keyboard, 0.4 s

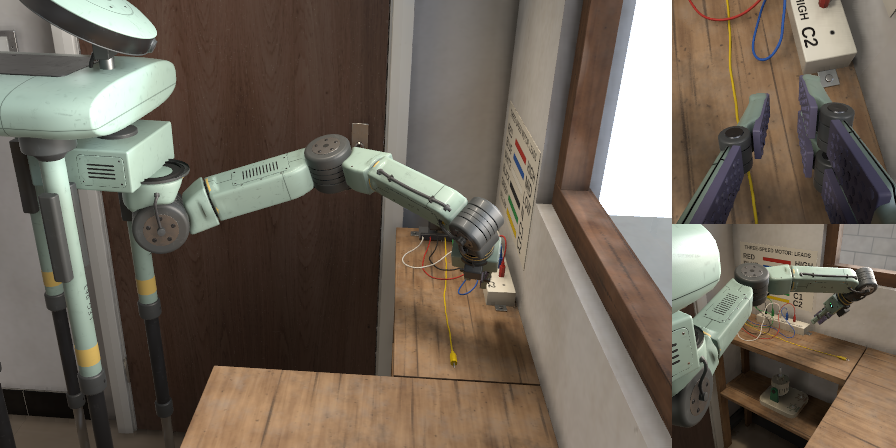R 285 653 1171, 19 75 64, 96 0 -29, 20. Base. Camera 769, 0 42 91, 100 -1 0

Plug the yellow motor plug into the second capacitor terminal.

> a19 f2 s40 k15 q5 j4
